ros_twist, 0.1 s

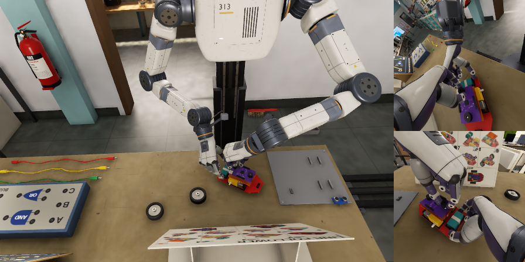R 380 -60 25, 16 51 -84, 96 -27 2, 34, tips 20 14 124, 17 82 125, 6 44 73, -10 40 65, -22 40 58. L 401 -22 78, 1 2 -100, 33 94 2, 5, tips 16 -33 124, 16 -61 125, 7 -45 63, -10 -43 55, -22 -42 50. Base. Camera 932 -108 771, -72 -5 -70, -1 100 -7

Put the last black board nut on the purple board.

right_twist: {linear: {x: 0.000, y: 0.000, z: 0.000}, angular: {x: 0.00, y: 0.00, z: 0.00}}
right_gripper: {position: 0.032}
right_thumb: {thumb_x: 0.000, thumb_y: 0.000, thumb_z: 0.000}
right_index: {index_x: 0.000, index_y: 0.000, index_z: 0.000}
right_middle: {middle_x: 0.000, middle_y: 0.000, middle_z: 0.000}
right_ring: {ring_x: 0.000, ring_y: 0.000, ring_z: 0.000}
right_little: {little_x: 0.000, little_y: 0.000, little_z: 0.000}
left_twist: {linear: {x: 0.009, y: -0.006, z: -0.019}, angular: {x: 0.00, y: 0.00, z: 0.00}}
left_gripper: {position: 0.000}
left_thumb: {thumb_x: 0.000, thumb_y: 0.000, thumb_z: 0.000}
left_index: {index_x: 0.000, index_y: 0.000, index_z: 0.000}
left_middle: {middle_x: 0.000, middle_y: 0.000, middle_z: 0.000}
left_ring: {ring_x: 0.000, ring_y: 0.000, ring_z: 0.000}
left_little: {little_x: 0.000, little_y: 0.000, little_z: 0.000}
cmd_vel: {linear: {x: 0.000, y: 0.000}, angular: {z: 0.00}}
